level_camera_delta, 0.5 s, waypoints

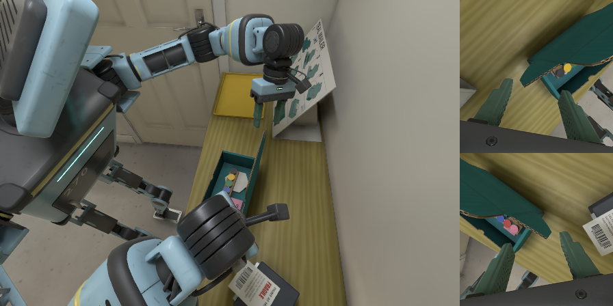R -10 450 119, 10 95 31, 48 23 -85, 58. L 84 450 408, -11 95 -30, -90 -23 -38, 58. Base. Camera 668, -5 83 55, 100 5 0

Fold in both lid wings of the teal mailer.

R504537512500499500500 L495536489500500500500 B500500500
